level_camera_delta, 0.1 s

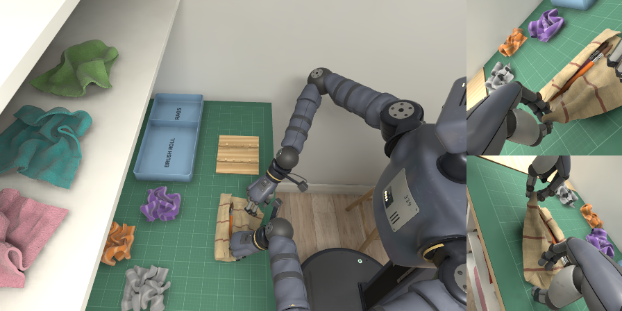R 94 1027 590, -3 100 -2, -81 -4 -58, 35, tips 15 22 124, 23 72 126, 6 72 126, -10 40 66, -22 39 60. L 39 995 421, 8 100 -2, 97 -9 -22, 2, tips 15 -40 123, 24 -57 125, 7 -56 124, -10 -42 58, -22 -42 52. Base. Camera 1840, 0 78 63, 100 0 0

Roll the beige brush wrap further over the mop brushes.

R500509500500500500499t500500500i500500500m500500500r500500500l500500500 L500500500500500500498t501498499i500501500m500501499r500500500l501500501 B500500500
